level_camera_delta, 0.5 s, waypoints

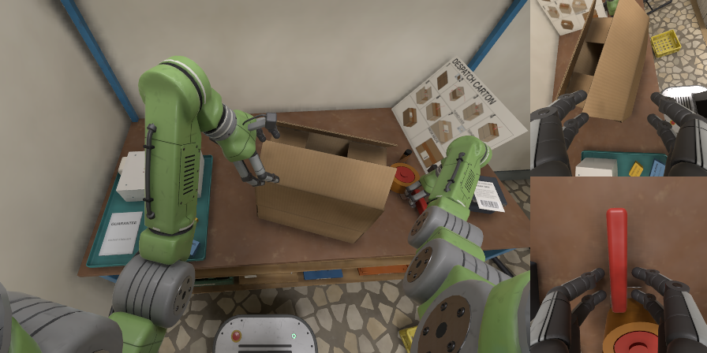R 540 751 423, 0 100 0, -100 0 -7, 38, tips 18 -27 147, 18 27 147, -18 26 147, -18 -27 146. L 5 422 345, 52 83 21, -3 26 -96, 90, tips 18 53 146, 18 -53 147, -18 -53 146, -18 53 147. Base. Head 0 55. Camera 784, 0 82 57, 100 0 0

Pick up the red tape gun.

R500500500499500500481t500511500i500491500m500491500r500509500 L500500500500500500499t501500501i500500500m500500500r500500500 B500500500
